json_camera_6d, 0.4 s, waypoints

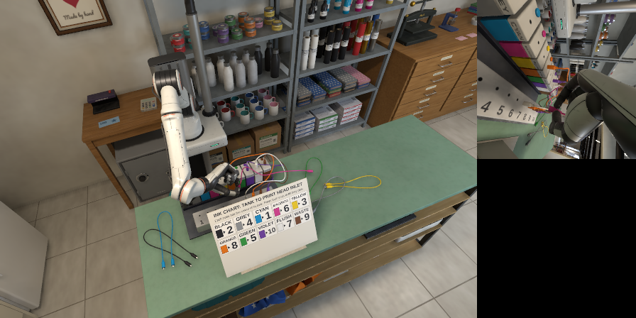R 7 126 1172, 84 38 40, 0 -73 69, 0, tips 22 52 155, 26 78 158, 9 64 89, -14 62 79, -31 60 72. Base. Camera 1960, -7 -68 -73
{"arm": {"position": [0.007, 0.126, 1.172], "rotation": [-0.548, 0.574, 0.608, 0.001, -0.727, 0.687], "gripper": 0.000, "thumb": [0.022, 0.052, 0.155], "index": [0.026, 0.078, 0.158], "middle": [0.009, 0.064, 0.089], "ring": [-0.014, 0.062, 0.079], "little": [-0.031, 0.060, 0.072]}, "base": [0.000, 0.000, 0.000]}

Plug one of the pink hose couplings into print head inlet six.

{"arm": {"position": [0.007, 0.135, 1.181], "rotation": [-0.554, 0.572, 0.604, 0.005, -0.724, 0.690], "gripper": 0.000, "thumb": [0.028, 0.078, 0.141], "index": [0.031, 0.053, 0.141], "middle": [0.009, 0.064, 0.089], "ring": [-0.014, 0.062, 0.079], "little": [-0.031, 0.060, 0.071]}, "base": [0.000, -0.001, 0.000]}
